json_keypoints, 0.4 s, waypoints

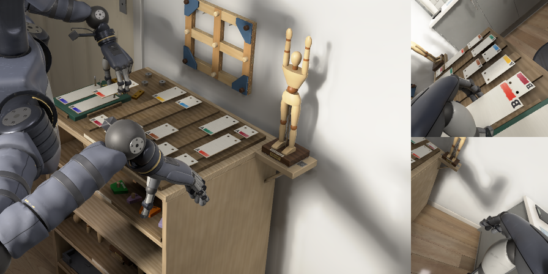R 341 -360 257, 0 0 -100, 94 34 0, 96, tips 15 -12 123, 21 106 124, 4 106 125, -13 107 122, -28 104 102. L 323 467 98, 1 0 -100, -49 87 -1, 51, tips 15 -14 124, 23 -80 125, 7 -80 125, -10 -43 56, -22 -42 51. Base. Camera 126 -1453 1109, 21 82 -53, 97 -23 4
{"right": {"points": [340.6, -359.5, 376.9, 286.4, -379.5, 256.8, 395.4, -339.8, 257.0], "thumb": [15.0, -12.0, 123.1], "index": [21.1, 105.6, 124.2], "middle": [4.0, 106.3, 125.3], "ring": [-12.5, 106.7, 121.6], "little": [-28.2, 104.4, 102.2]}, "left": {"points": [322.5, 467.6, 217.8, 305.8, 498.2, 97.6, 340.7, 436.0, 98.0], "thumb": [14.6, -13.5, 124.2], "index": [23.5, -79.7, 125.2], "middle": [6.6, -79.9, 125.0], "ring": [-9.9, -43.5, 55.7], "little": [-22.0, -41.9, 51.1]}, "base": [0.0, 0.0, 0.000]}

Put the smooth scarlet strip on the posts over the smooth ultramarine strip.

{"right": {"points": [340.7, -359.6, 376.7, 286.5, -379.6, 256.6, 395.5, -339.9, 256.9]}, "left": {"points": [266.1, 496.9, 204.4, 252.1, 521.5, 84.4, 279.7, 472.2, 84.4], "thumb": [15.2, -27.4, 122.4], "index": [22.8, -72.3, 124.5], "middle": [6.4, -73.5, 123.4], "ring": [-10.0, -43.7, 55.4], "little": [-21.6, -42.0, 51.2]}}
